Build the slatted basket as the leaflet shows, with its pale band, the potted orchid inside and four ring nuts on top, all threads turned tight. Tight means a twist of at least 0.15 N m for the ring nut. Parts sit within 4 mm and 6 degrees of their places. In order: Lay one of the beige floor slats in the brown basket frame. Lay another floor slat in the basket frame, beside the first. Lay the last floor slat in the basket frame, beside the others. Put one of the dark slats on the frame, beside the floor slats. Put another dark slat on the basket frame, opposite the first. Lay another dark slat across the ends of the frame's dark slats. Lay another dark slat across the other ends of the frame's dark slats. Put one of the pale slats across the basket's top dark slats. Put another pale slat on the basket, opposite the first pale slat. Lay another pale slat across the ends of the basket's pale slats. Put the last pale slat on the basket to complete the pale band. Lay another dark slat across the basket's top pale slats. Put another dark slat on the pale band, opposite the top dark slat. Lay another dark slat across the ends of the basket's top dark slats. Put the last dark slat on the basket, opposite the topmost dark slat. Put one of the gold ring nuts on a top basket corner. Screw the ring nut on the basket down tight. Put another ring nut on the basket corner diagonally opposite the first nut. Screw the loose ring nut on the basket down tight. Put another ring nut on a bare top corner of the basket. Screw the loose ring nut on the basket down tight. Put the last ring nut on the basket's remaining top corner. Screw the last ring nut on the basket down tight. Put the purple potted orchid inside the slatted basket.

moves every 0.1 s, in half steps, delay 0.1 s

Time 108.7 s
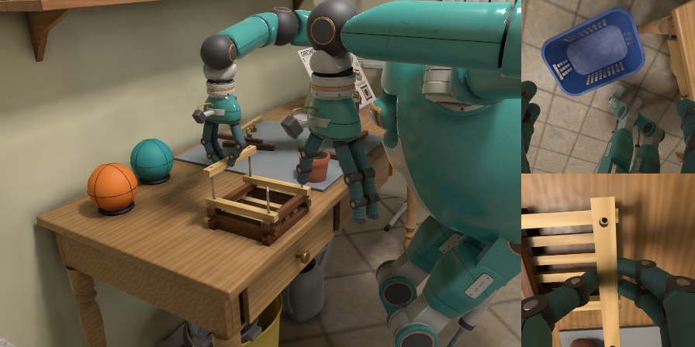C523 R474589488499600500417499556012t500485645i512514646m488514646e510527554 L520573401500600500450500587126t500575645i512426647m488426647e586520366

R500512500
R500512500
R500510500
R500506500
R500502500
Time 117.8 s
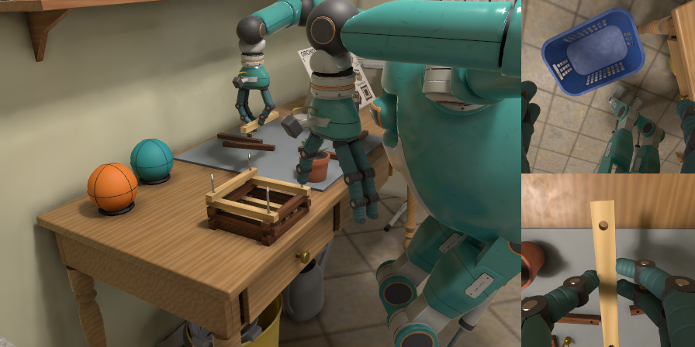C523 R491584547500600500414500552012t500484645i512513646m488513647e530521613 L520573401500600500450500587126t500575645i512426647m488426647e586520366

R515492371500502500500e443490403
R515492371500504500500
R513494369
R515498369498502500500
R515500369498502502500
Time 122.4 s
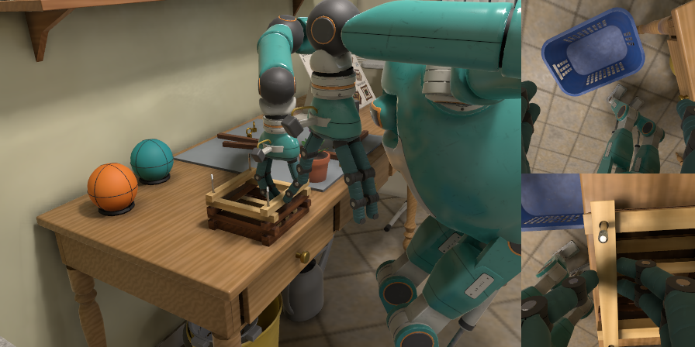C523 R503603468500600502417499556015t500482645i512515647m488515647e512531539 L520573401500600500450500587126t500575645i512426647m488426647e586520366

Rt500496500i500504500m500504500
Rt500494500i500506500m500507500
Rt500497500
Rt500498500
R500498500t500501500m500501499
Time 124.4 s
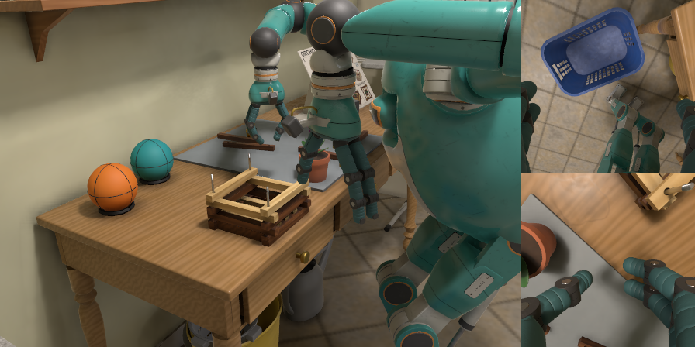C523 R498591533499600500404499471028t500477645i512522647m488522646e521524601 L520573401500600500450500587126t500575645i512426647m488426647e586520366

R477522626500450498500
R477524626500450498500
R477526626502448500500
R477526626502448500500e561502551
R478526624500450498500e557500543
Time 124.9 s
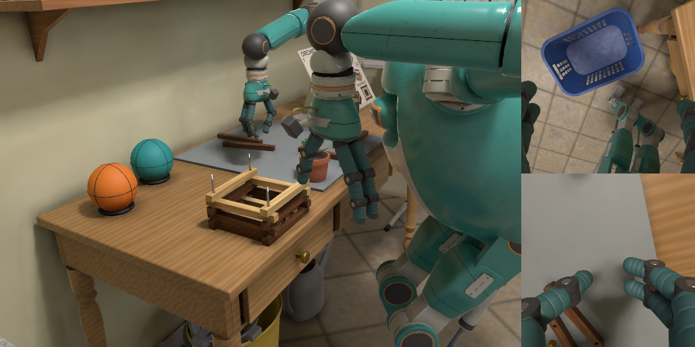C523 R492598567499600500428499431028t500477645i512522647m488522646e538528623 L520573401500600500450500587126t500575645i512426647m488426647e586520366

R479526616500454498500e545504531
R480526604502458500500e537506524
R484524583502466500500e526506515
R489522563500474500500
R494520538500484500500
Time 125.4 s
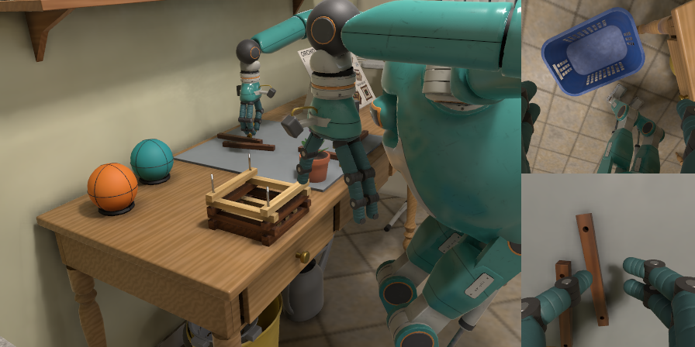C523 R487604595500600500458500409028t500477645i512522647m488522646e550529631 L520573401500600500450500587126t500575645i512426647m488426647e586520366

R498520518502492500500
R499510506
hold
hold
R500500500
Rt500501500i500499499
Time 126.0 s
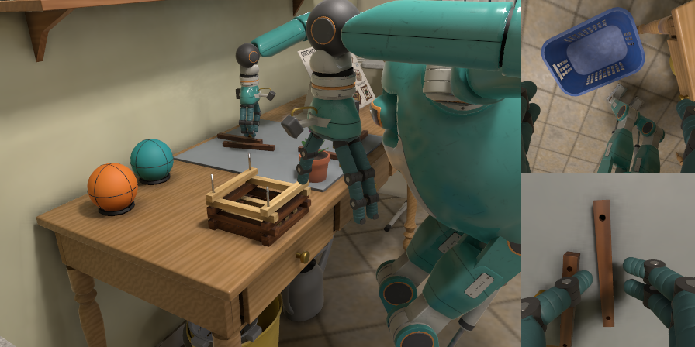C523 R487607599500600500463500407028t500477645i512522647m488522646e551530632 L520573401500600500450500587126t500575645i512426647m488426647e586520366

R502508502t500502499i500497499m500499500
R503520506500502500500t500505499i500495499m500497500
R505532507t500501500i500499500m500499500
R504540504t500499501i500502501
R502538502
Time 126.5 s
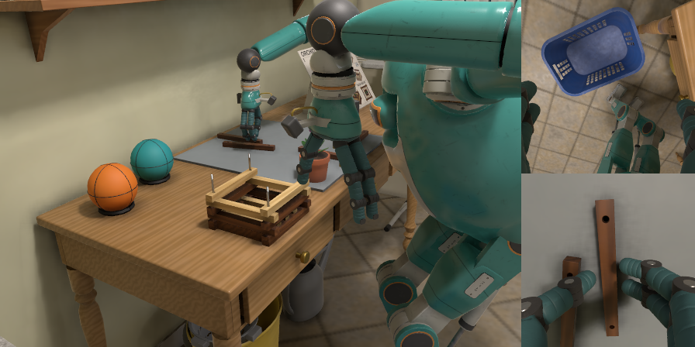C523 R487611600500600500462500408022t500480645i512518646m488520646e551532632 L520573401500600500450500587126t500575645i512426647m488426647e586520366

R500530500t500500501i500500501
R500520498t500505500i500495500m500496500
R500510500i500494500
Rt500506499i500494499m500496500
R500502500t500505500i500494500m500496501
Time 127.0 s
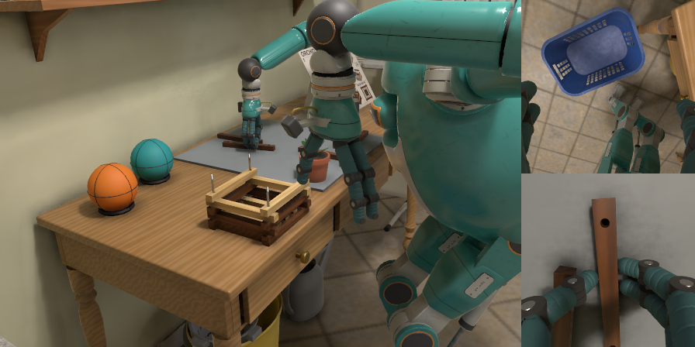C523 R487618600500600500462500408017t500482646i512516647m488518646e550535632 L520573401500600500450500587126t500575645i512426647m488426647e586520366

Rt500501500i500499499m500496500
R500500500t500499500m500495500
Rt500507498i500494498m500496499
R500494500t500516493i500487496m500491496
R500484500t500524488i500482493m500485493
R500468496t500524488i500481492m500483492
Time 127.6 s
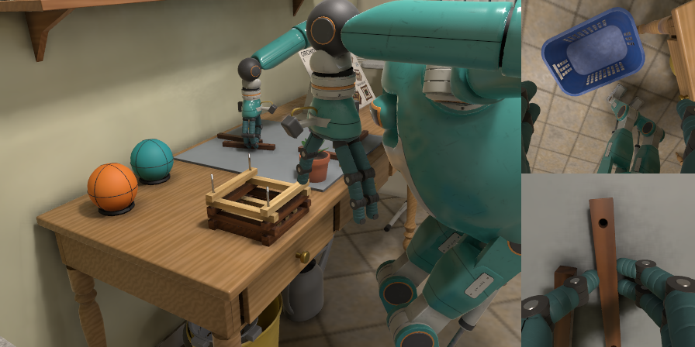C523 R487618600500600500462500408013t500485645i512514647m488515647e550535632 L520573401500600500450500587126t500575645i512426647m488426647e586520366

R501450488
R505442460498504500500
R510444427498506500500e485476488
R516450399500506500500
R517454383500508500500
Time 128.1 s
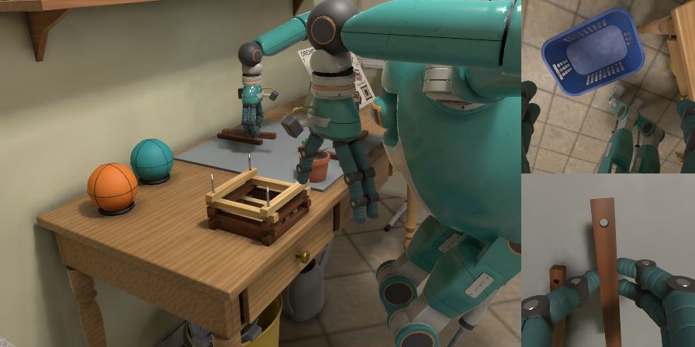C523 R489604589500600500459500409012t500485645i512514647m488515646e550530631 L520573401500600500450500587126t500575645i512426647m488426647e586519366

R520460376500510500500
R520458376500510500500e441486453
R520460376500508500500e436482442
R523462374498508500500e435486434
R525464372498508500500e436490428
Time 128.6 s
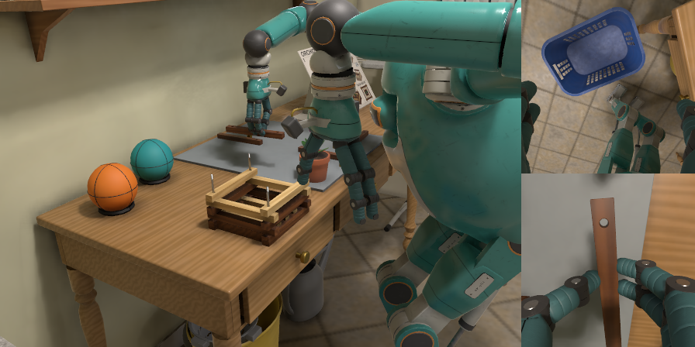C523 R495593555499600501452500412012t500485645i512514647m488515646e535527620 L520573401500600500450500587126t500575645i512426647m488426647e586520366

R527470374500508498500e437488420
R531476373500508500500e440486411
R533480373498506500500e445486399
R532482377498506500500e453488398
R531488385498506500500e462492395
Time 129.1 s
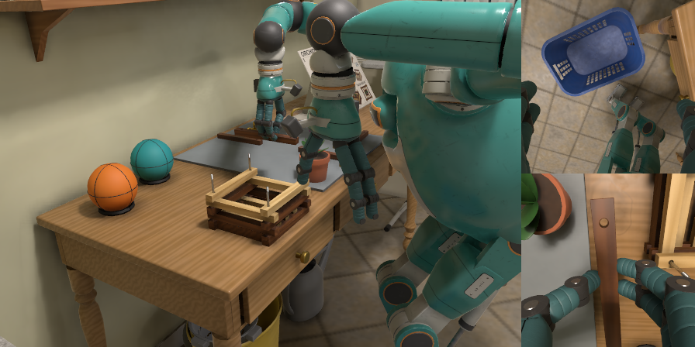C523 R503586521500600500446500416012t500485645i512514647m488515646e519523597 L520573401500600500450500587126t500575645i512426647m488426647e586520366

R528492401498506500500e473494406
R521500420e482496427
R514508445
R507512471500502502500
R503512488
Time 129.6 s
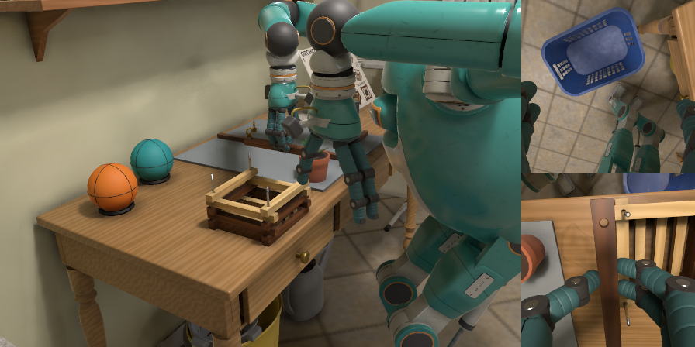C523 R509586499500600500443500418012t500485645i512514647m488515646e512521574 L520573401500600500450500587126t500575645i512426647m488426647e586520366

hold
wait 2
R500500500
R496500496498500500500
R495500491496500500500
R493500491
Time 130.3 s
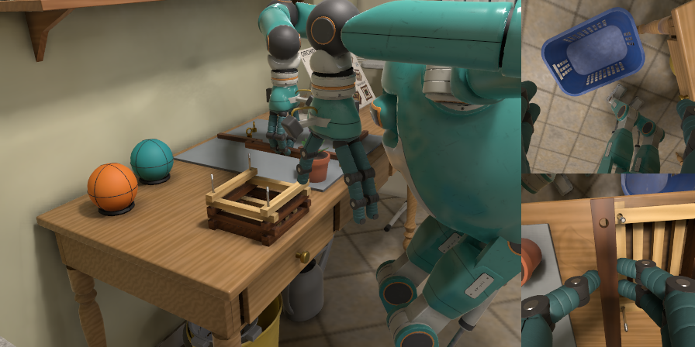C523 R508587498500600500443500418012t500485645i512514647m488515646e511522573 L520573401500600500450500587126t500575645i512426647m488426647e586520366

R493500491498498500500
R493500491496500500500
R493500491496500502500
R495502493
R497504494498500500500
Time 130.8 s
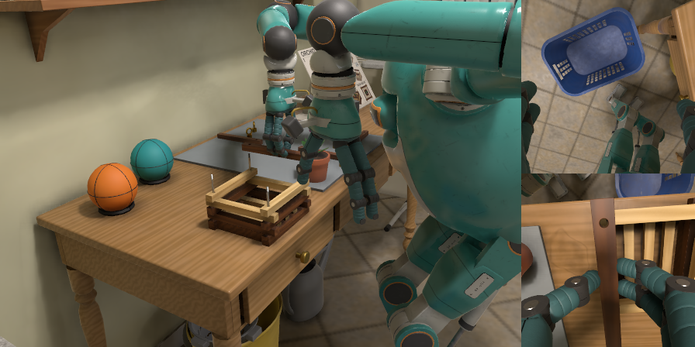C523 R507587496500600496443497418012t500485645i512514647m488515646e511523572 L520573401500600500450500587126t500575645i512426647m488426647e586520366

R498508498
R498510500t500522489m500482492
R500510500
R500510500
R500512500
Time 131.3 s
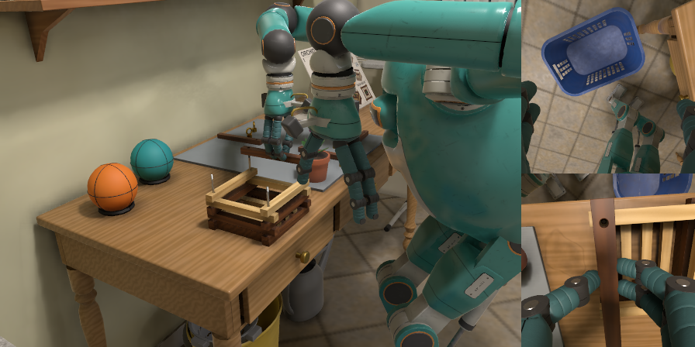C523 R506589495500600496443496418012t500485645i512514647m488515646e510525572 L520573401500600500450500587126t500575645i512426647m488426647e586520366

R500512500
R500512500
R500510500
R502506500
hold
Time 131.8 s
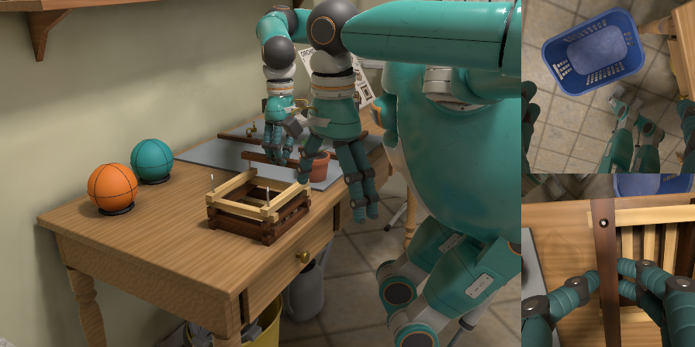C523 R506592495500600496443496418012t500485645i512514647m488515646e510527572 L520573401500600500450500587126t500575645i512426647m488426647e586520366

hold
hold
R498504502
R498510502
R500520500
R500526498
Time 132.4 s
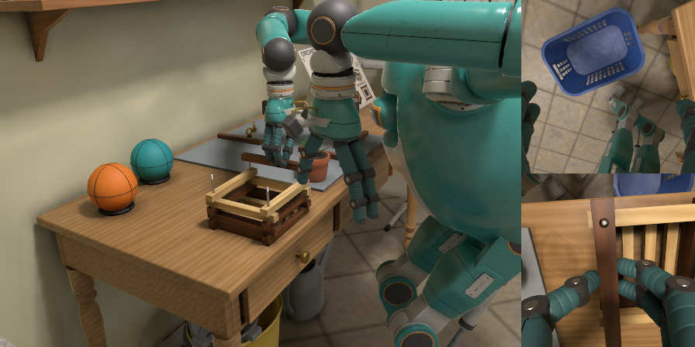C523 R506593495500600496443496418012t500485645i512514647m488515646e510527572 L520573401500600500450500587126t500575645i512426647m488426647e586520366

R500526500
R500520500t500517492i500486494m500486494
R502514500t500506498i500495498m500495498
R500508500t500499500i500501500m500501500
Rt500498500i500502500m500502500
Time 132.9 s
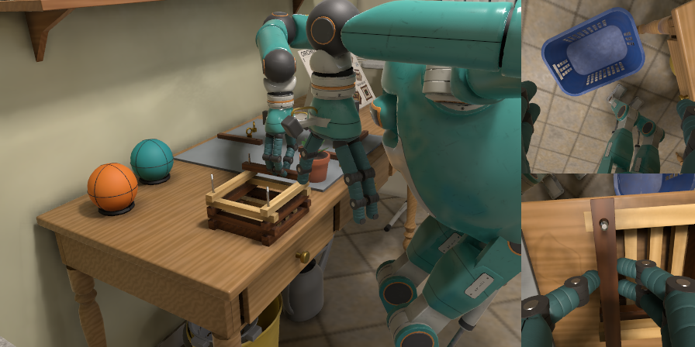C523 R506599495500600496443496418013t500485645i512515647m488515647e510531571 L520573401500600500450500587126t500575645i512426647m488426647e586520366

Rt500497500i500503500m500503500
Rt500496500i500504500m500504500
Rt500494500i500506500m500505500
Rm500504500
hold
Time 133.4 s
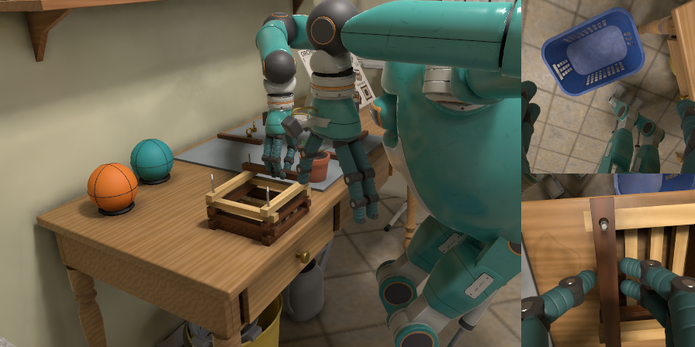C523 R506600495500600496443496418023t500479645i512520647m488520647e509531571 L520573401500600500450500587126t500575645i512426647m488426647e586520366

R500498500i500501500
R500490500
R500480502
R497466512500508500500
R495458528500520500500e509468527
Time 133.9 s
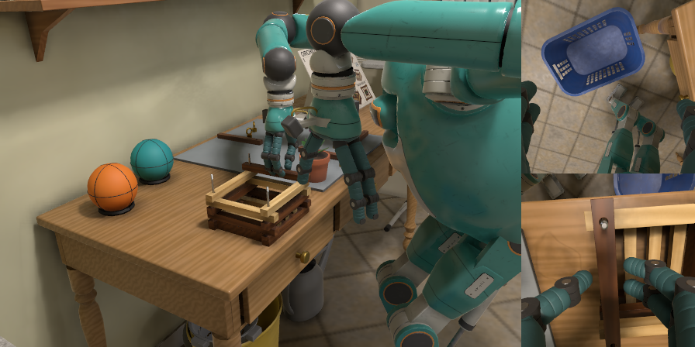C523 R506597495500600496443496418029t500476645i512522647m488522647e510530572 L520573401500600500450500587126t500575645i512426647m488426647e586520366

R490464549500534500500e513470544
R486478569502546500500e517480562
R482490583502554500500e522484571
R482496588500558500500
R480498588500562498500
